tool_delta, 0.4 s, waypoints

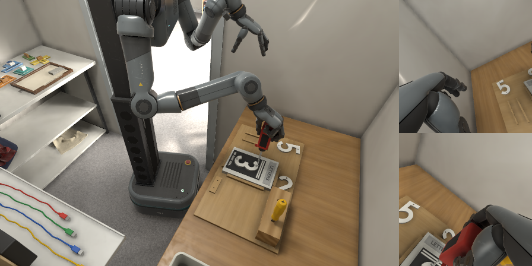R 256 636 633, -2 100 2, 90 3 -44, 36, tips 16 20 123, 26 72 124, 6 72 124, -13 42 57. L 201 451 919, 0 100 0, -99 0 12, 96, tips 17 13 122, 29 -106 123, 6 -107 125, -18 -107 121. Base. Camera 875, 1 71 71, 100 -1 0

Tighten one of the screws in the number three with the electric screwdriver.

R498500508501502500485t503530491i499484496m500485495r500499500 L500500500 B500500500
